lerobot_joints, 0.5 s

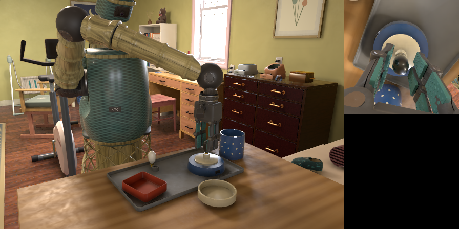R joints 123 -9 61 81 131 68 128, 667 316 96, 0 -1 -100, -82 -57 0, 37. Torso joints 459. Camera 1493 42 443, -95 18 -27, 18 98 0
{"j1.pos": 123.1, "j2.pos": -9.3, "j3.pos": 61.4, "j4.pos": 80.6, "j5.pos": 131.2, "j6.pos": 67.9, "j7.pos": 127.9, "grip.pos": 33, "t1.pos": 458.8}

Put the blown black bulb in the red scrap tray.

{"j1.pos": 128.1, "j2.pos": -12.3, "j3.pos": 55.2, "j4.pos": 80.6, "j5.pos": 140.0, "j6.pos": 63.5, "j7.pos": 164.7, "grip.pos": 33, "t1.pos": 458.8}
